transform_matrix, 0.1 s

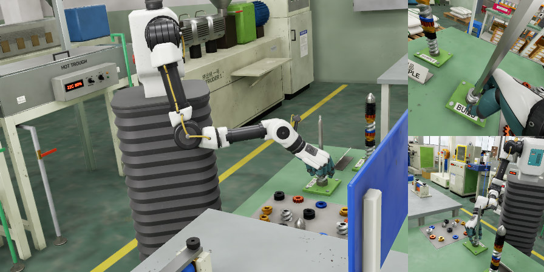R 488 -308 49, 21 29 -93, 81 -58 0, 30, tips 15 15 124, 15 78 125, 6 44 72, -10 41 63, -22 40 56. Base. Camera 38 -1714 728, 4 94 -33, 99 -8 -11
matrix: 0.546 0.811 0.209 0.488 0.758 -0.585 0.290 -0.308 0.357 0.000 -0.934 0.049; gripper: 0.030; thumb: 0.015 0.015 0.124; index: 0.015 0.078 0.125; middle: 0.006 0.044 0.072; ring: -0.010 0.041 0.063; little: -0.022 0.040 0.056
base: 0.000 0.000 0.000

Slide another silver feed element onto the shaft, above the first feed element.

matrix: 0.546 0.811 0.209 0.489 0.758 -0.585 0.290 -0.310 0.357 0.000 -0.934 0.049; thumb: 0.016 0.015 0.124; middle: 0.006 0.044 0.074; ring: -0.010 0.041 0.066; little: -0.022 0.041 0.057
